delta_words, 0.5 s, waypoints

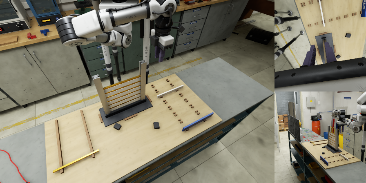R 100 393 563, -1 100 0, 44 0 -90, 26. Base. Camera 695, -1 75 66, 100 2 0

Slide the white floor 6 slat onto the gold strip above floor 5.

R right 99 down 164 away 22 tipaway 0
